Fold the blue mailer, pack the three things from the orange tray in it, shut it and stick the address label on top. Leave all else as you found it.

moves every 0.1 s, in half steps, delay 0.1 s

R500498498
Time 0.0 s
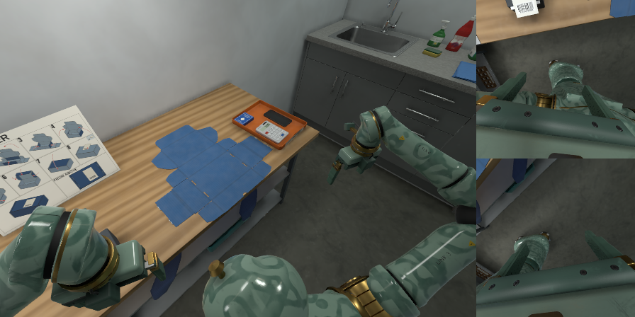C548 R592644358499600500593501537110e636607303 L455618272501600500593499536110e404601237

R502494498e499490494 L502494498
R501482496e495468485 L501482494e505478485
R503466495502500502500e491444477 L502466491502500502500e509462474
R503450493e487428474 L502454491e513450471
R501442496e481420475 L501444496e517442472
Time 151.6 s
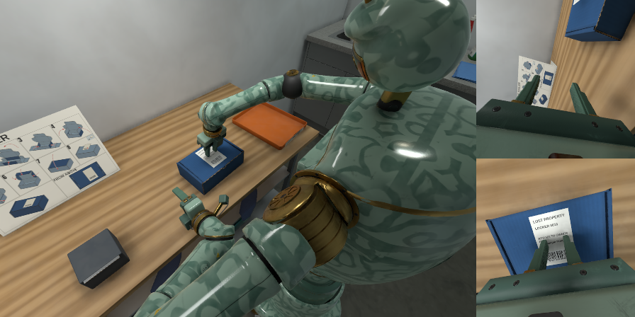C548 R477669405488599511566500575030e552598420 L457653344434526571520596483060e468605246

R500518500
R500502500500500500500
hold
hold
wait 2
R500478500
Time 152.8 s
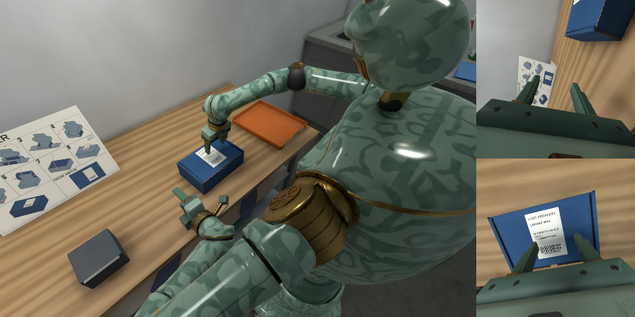C548 R485658408487598512566500575070e561590432 L457653344434526571520596483060e468605246

R582446534
R582446534
R583446536
R576450534
R549468521
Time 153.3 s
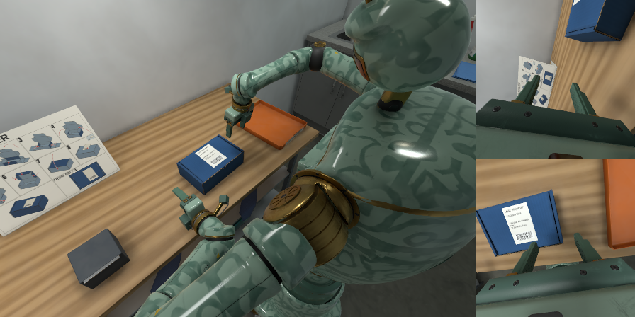C548 R506644418487598512566500575070e580580446 L457653344434526571520597483060e468605246

R520488506
hold
hold
hold
hold
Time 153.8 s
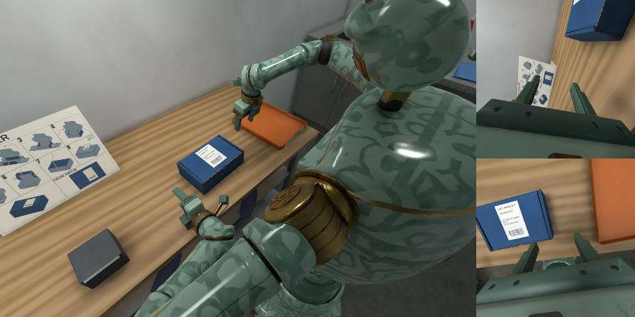C548 R510642420488599511566500575070e582578447 L457653344434526571520596483060e468605246

hold
hold
R502500500500500502500
hold
hold
R500498500
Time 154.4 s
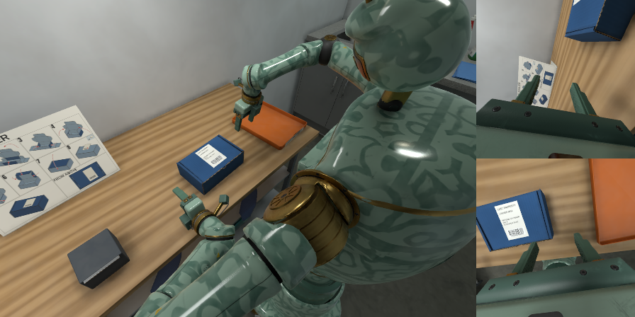C548 R511642420487598512566500575070e582579447 L457653344434526571520596483060e468605246

hold
hold
hold
hold
hold
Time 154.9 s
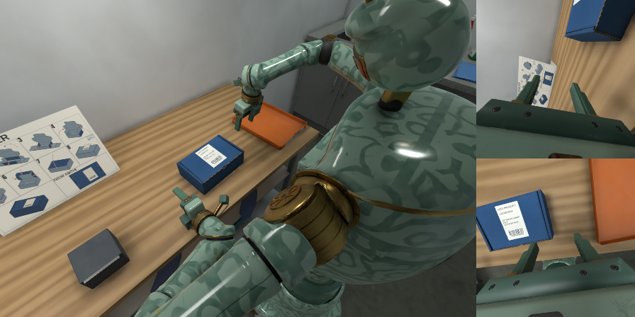C548 R511642420487598512566500575070e582578447 L457653344434526571520596483060e468605246

done
